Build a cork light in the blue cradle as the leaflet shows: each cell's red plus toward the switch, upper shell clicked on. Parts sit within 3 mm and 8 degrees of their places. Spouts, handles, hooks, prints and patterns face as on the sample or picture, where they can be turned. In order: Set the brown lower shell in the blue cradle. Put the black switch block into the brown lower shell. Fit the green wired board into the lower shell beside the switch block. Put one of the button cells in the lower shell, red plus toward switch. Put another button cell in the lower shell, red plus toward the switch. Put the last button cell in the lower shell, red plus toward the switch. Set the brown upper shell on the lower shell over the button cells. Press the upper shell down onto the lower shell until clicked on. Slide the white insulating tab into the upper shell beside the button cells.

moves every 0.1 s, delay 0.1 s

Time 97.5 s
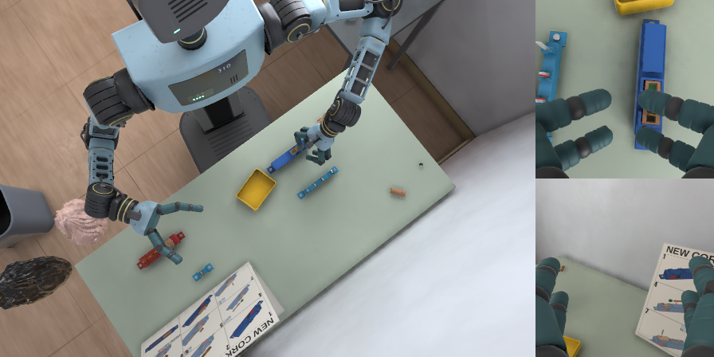C582 R454727248593508463463496407112t519434631i519566631m481566631r481434631e379770323 L540795310458583464433499574020t519518609i519482609m481482609r481518609e580726401

L565499492500486499500
L565500492500486499500
L565500492500486499500
L565500492499486499500
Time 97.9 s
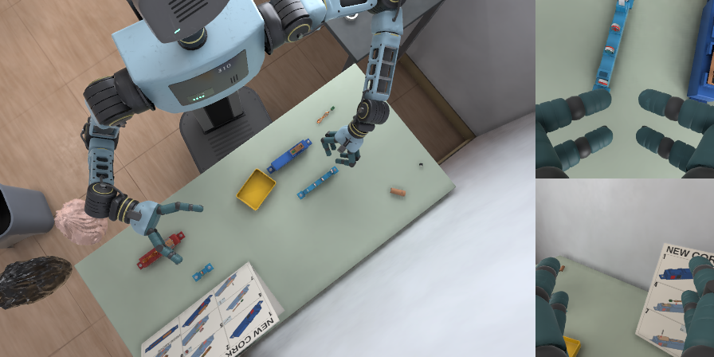C582 R454727248593509463463496407112t519434631i519566631m481566631r481434631e379770323 L563795306465583457421499562020t519518609i519482609m481482609r481518609e581722401

L565499492499486499500
L564499492500486499500
L564500492500486499500
L564500492500485499500
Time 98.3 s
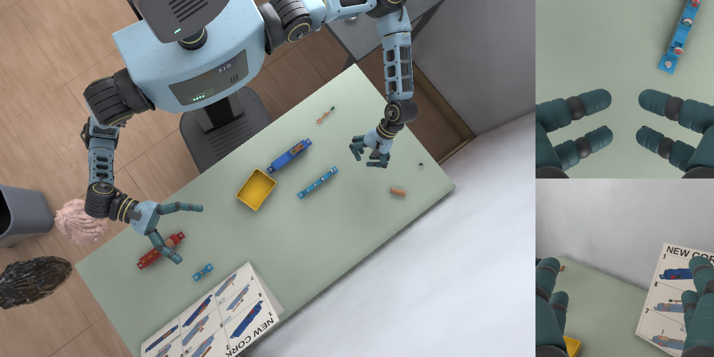C582 R454727248593509463463496407112t519434631i519566631m481566631r481434631e379770323 L587795303473583451412499548020t519518609i519482609m481482609r481518609e581727399

L564500492500485499500
L564500492500486499500
L563500492500486499500
L561501492500486499500
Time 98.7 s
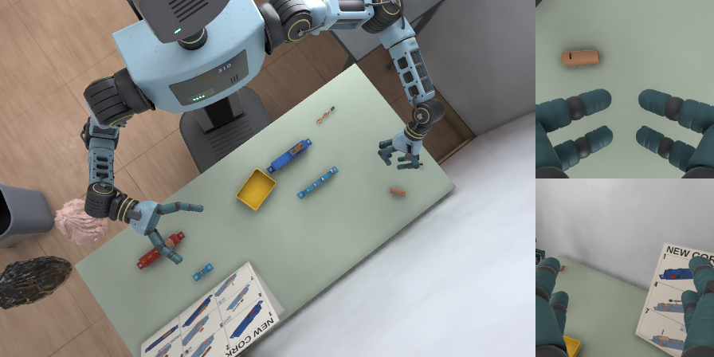C582 R454727248593509463463496407112t519434631i519566631m481566631r481434631e379770323 L611795300481583447405499532020t519518609i519482609m481482609r481518609e580735391

L553505493500488499500
L543509494500490499500
L528512495501493498500
L516514497
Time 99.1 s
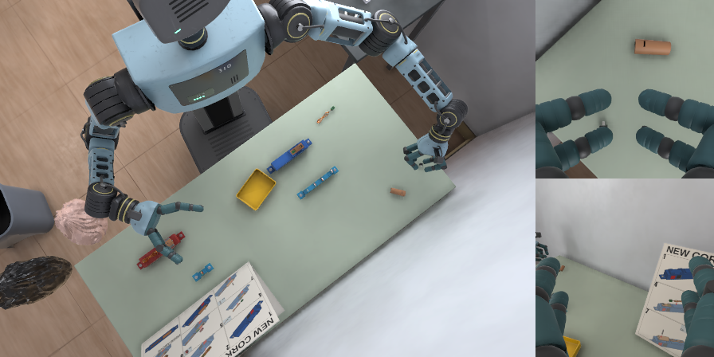C582 R454727248593509463463496407112t519434631i519566631m481566631r481434631e379770323 L628797298488582445402499519020t519518609i519482609m481482609r481518609e580738381

L507513499
L502510500500499499500
hold
L499502500
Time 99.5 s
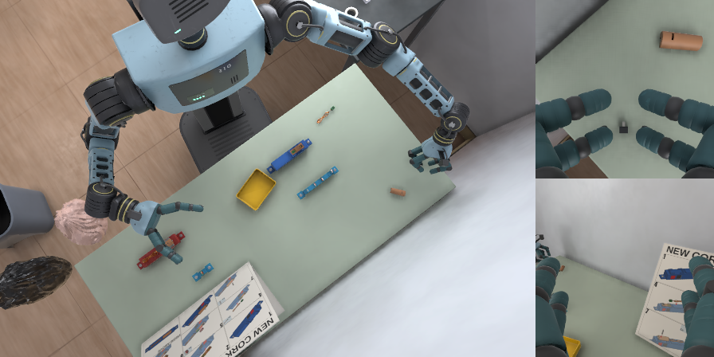C582 R454727248593509463463496407112t519434631i519566631m481566631r481434631e379770323 L633801297491583445401500516020t519518609i519482609m481482609r481518609e579740375

hold
hold
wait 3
L498498500
hold
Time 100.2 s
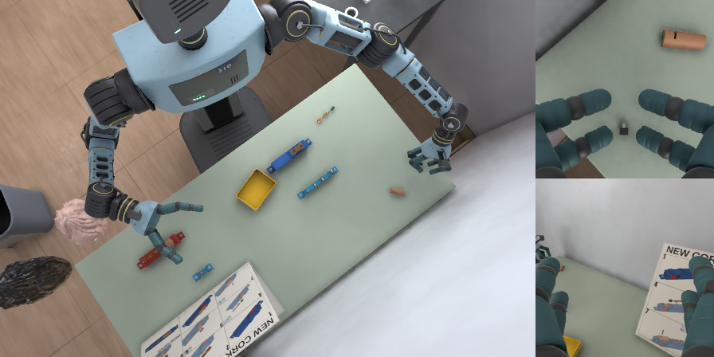C582 R454727248593509463463496407112t519434631i519566631m481566631r481434631e379770323 L633802297491583445401500516020t519518609i519482609m481482609r481518609e579740374

hold
L499499501
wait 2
L499504501500501500500t500498499i500502499m500502499r500498499
L500510501t500496497i500505497m500505497r500495497
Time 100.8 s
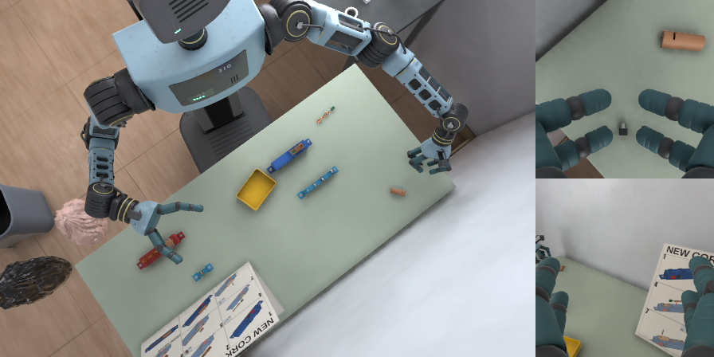C582 R454727248593509463463496407112t519434631i519566631m481566631r481434631e379770323 L632802297491583445401500516020t519518609i519482609m481482609r481518609e579740375

L499513501500502500500t500499500i500501500m500501500r500499500
L499513500
L499510501
L499507501
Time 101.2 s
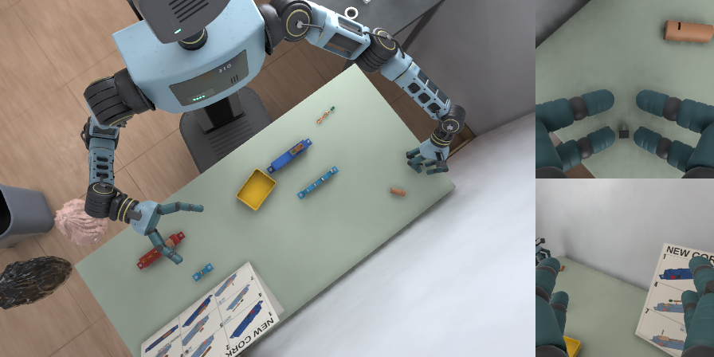C582 R454727248593509463463496407112t519434631i519566631m481566631r481434631e379770323 L633807297490583445402500518016t519516609i519484609m481484608r481516609e578741371

L499503501
hold
hold
hold
Lt500495500i500505500m500504501r500496501
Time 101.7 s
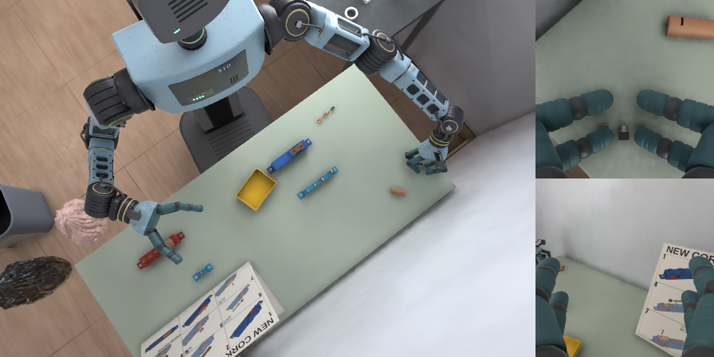C582 R454727248593508463463496407112t519434631i519566631m481566631r481434631e379770323 L633808297490583445402500518017t519516609i519484609m481484608r481516609e578742370

L499500500
Lt500495500i500505500m500504501r500495501
L499500500t500495500i500505500m500505500r500495500
Lt500495500i500505500m500505500r500495500
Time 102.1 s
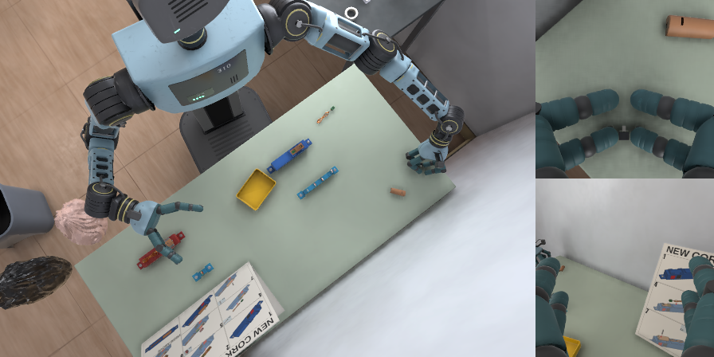C582 R454727248593508463463496407112t519434631i519566631m481566631r481434631e379770323 L633808297490583445402500518007t519511609i519488609m481487609r481512609e578742370

Lt500495500i500505500m500501500r500499500
Lt500495500i500505500m500499500r500501500
Lt500500499i500501499m500502499r500498499
L499499500t500500498i500501498m500503498r500497498
L499495501
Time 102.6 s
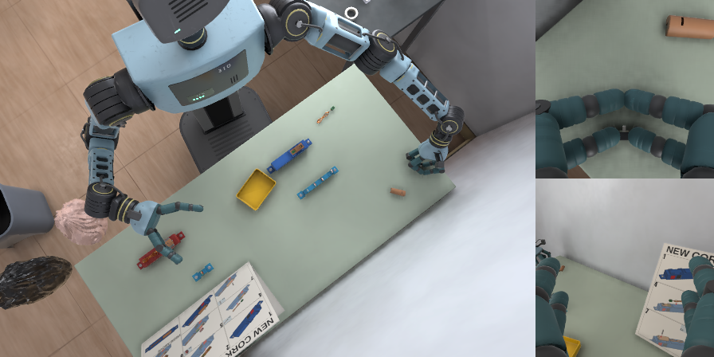C582 R454727248593508463463496407112t519434631i519566631m481566631r481434631e379770323 L633808297490583445402500518000t519507609i519493609m481489609r481511609e578742370

L498491501500499500500m500504498r500496498
L496484501500497500500m500503499r500497499
L491480502500493500500
L482476504500487500500
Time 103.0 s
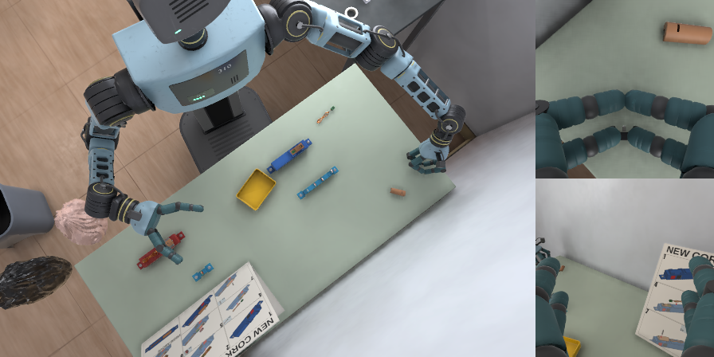C582 R454727248593509463463496407112t519434631i519566631m481566631r481434631e379770323 L632803297492583445401500514000t519507608i519493608m481489609r481510609e579740376

L472476506500479500500
L460477508500472500500r500497498e504470556
L452481508499467500500m500503498
L446487509499465501500
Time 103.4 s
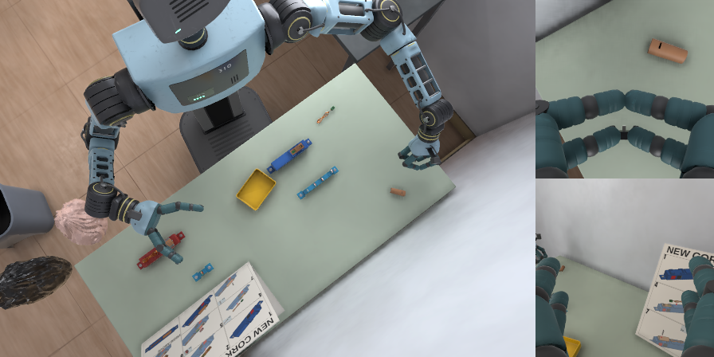C582 R455727248593508463463496407112t519434631i519566631m481566631r481434631e379770323 L621796300511584446402501482000t519507608i519493608m481489609r481510609e581731395

L444493509499464501500
L444497510499463501500
L446499511499462501500
L448498512498462500500
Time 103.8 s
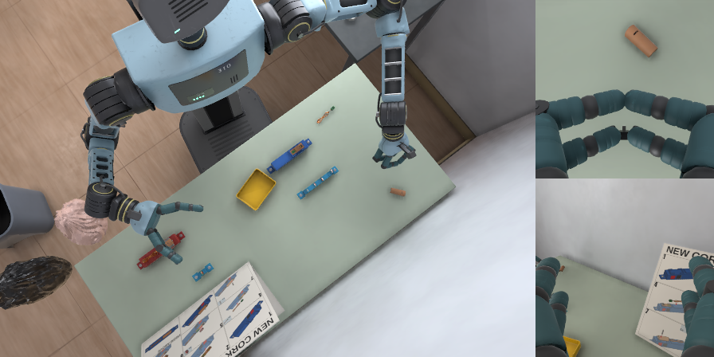C582 R454727248593508463463496407112t519434631i519566631m481566631r481434631e379770323 L602794304533584456419501441000t519507608i519493608m481489609r481510609e581725400

L449498513499461500500
L449498513499461500500
L447499514500461500500
L446499514500461500500e478555468
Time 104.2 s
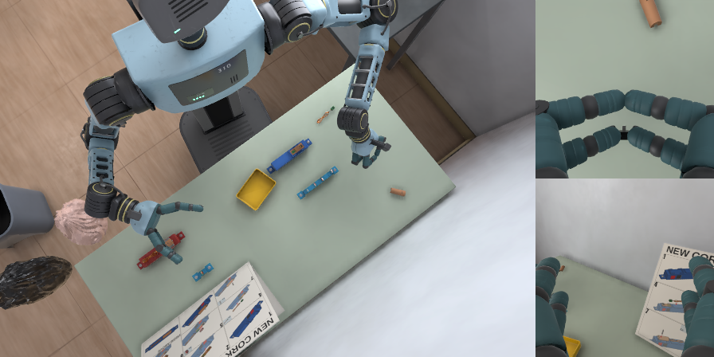C582 R454727248593509463463496407112t519434631i519566631m481566631r481434631e379770323 L586794308548583471449499414000t519507608i519493608m481489609r481510609e578735398

L449499513501464500500e483542463
L458499510501472500500e489526465
L469500508501479500500e493517471
L475500507501483500500e493513477
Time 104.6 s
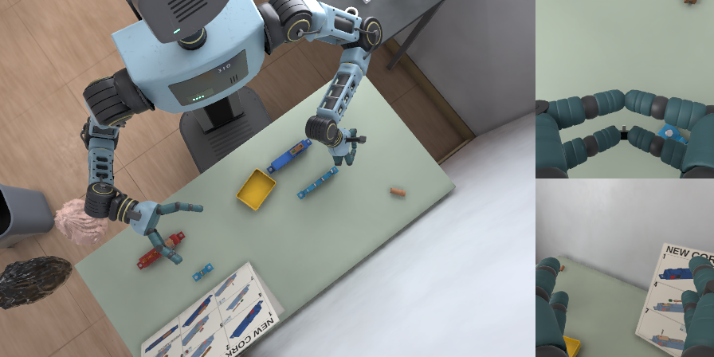C582 R454727248593509463463496407112t519434631i519566631m481566631r481434631e379770323 L569794313556583493490499401000t519507608i519493608m481489609r481510609e572752385

L474500504501486501500e506495470
L472500505501484501500e522468456
L468500508501479501500e528450442
L466500513502474500500e519450437
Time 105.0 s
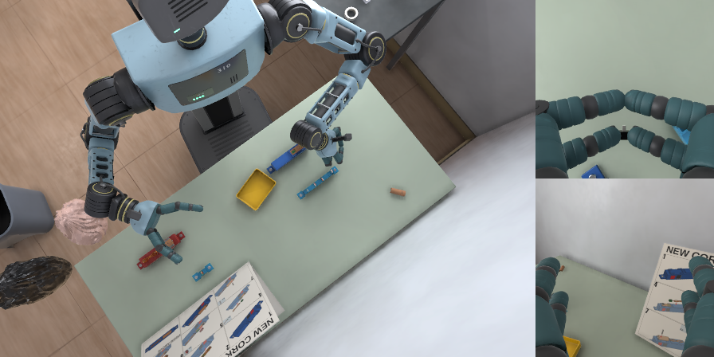C582 R454727248593508463463496407112t519434631i519566631m481566631r481434631e379770323 L560794314556583502506499400000t519507608i519493608m481489609r481510609e574749376

L461499515502470500500e506460439
L457498515502468500500e495472444
L457498513501470501500e489483454
L463500510501475501500e488493467
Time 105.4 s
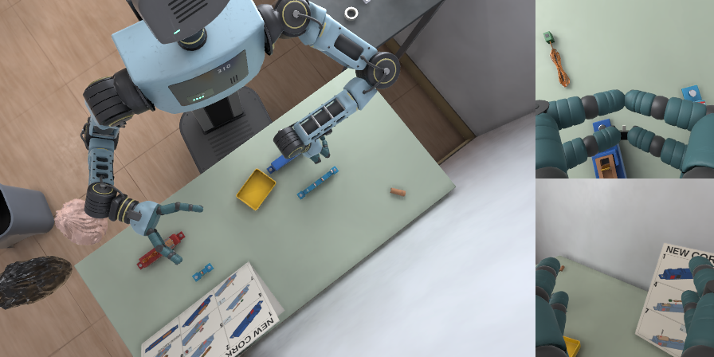C582 R454727248593508463463496407112t519434631i519566631m481566631r481434631e379770323 L544794320551583524544499410000t519507608i519493608m481489609r481510609e576734351

L474502507501483501500e490498479
L486506504501490501500e494498487
L494508503e497496492
L498508501e499496495
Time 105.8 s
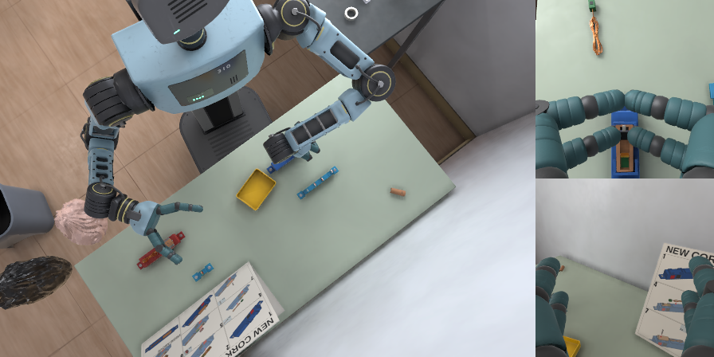C582 R454727248593508463463496407112t519434631i519566631m481566631r481434631e379770323 L537796322546583532558499418000t519507608i519493608m481489609r481510609e574733345

L499505501e499497497
Le500497498
hold
hold
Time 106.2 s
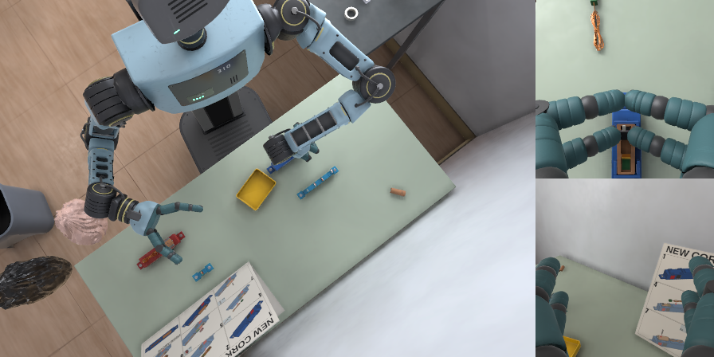C582 R454727248593508463463496407112t519434631i519566631m481566631r481434631e379770323 L536797322546583532558500419000t519507608i519493608m481489609r481510609e573732344

hold
hold
hold
L501500501
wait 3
L501503501500499500500
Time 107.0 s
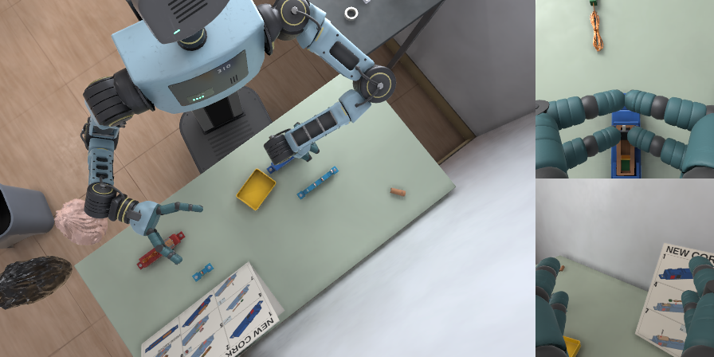C582 R454727248593508463463496407112t519434631i519566631m481566631r481434631e379770323 L537797322546583532558500418000t519507608i519493608m481489609r481510609e574732344

L501506501500498500500e500498498
L501506500e499496496
L500504500e498494494
L499503500e499494495
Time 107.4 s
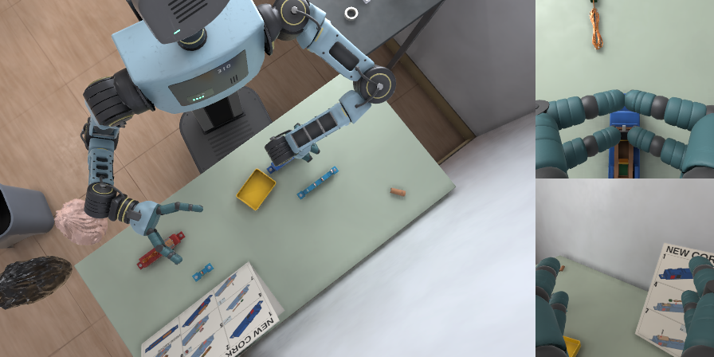C582 R454727248593508463463496407112t519434631i519566631m481566631r481434631e379770323 L537799322545583533559500420000t519507608i519493608m481489609r481510609e573731344

L499502501e499493495
L500501501e499493495
L500501501e499493495
Le499493495
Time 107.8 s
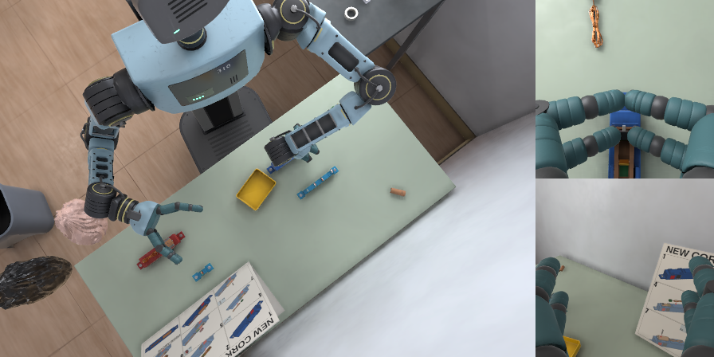C582 R454727248593508463463496407112t519434631i519566631m481566631r481434631e379770323 L537800322545583533559500419000t519507608i519493608m481489609r481510609e573728342

hold
Le499492495
L500501501
hold
